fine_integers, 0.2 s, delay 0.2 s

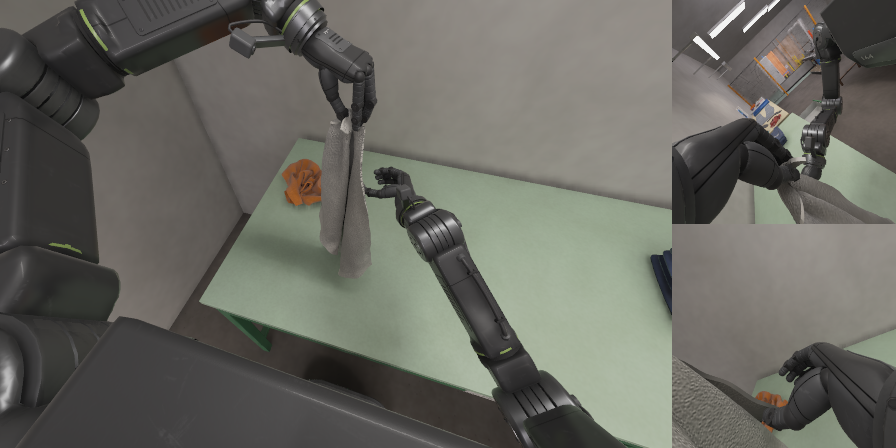R 542 68 1164, 29 88 -38, 95 -31 0, 44, tips 12 11 104, 18 68 105, 3 68 105, -10 69 102, -24 70 92. L 469 101 1352, -5 -26 -97, 16 95 -26, 2, tips 15 -29 106, 18 -44 106, 4 -43 106, -11 -39 103, -23 -40 92. Base. Head 17 54. Camera 124 23 1584, 56 17 -81, 29 -96 0
54158,6798,116441,-17560,-12792,-11836,4379,1248,1139,10447,1799,6759,10531,335,6797,10502,-1027,6851,10241,-2350,7016,9203,46898,10109,135201,-2582,-30743,4066,159,1456,-2922,10557,1797,-4406,10608,394,-4275,10620,-1074,-3913,10318,-2296,-3974,9175,0,0,0,2986,9483

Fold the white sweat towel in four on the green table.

54837,8324,116371,-17557,-12791,-11836,4394,1260,1110,10449,1796,6776,10532,333,6809,10522,-1030,6834,10239,-2348,7051,9138,46903,10082,135212,-2595,-30745,4045,0,1876,-7118,8028,1498,-1923,9284,429,-2919,9834,-1032,-3773,10244,-2298,-4020,9170,-6,-5,-1,2982,9483
